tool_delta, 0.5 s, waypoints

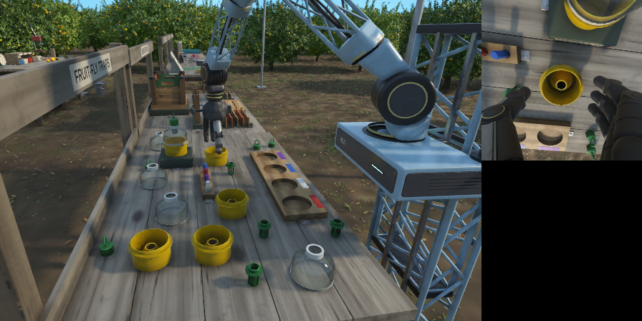R -97 426 1203, 1 100 1, -24 0 97, 115, tips 0 -72 177, 30 67 178, 0 67 178, -30 67 178. Base. Camera 518, 1 39 92, 100 -1 0

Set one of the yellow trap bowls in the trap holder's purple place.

R499500535501501500499t500501499i500500500m500500500r500500500
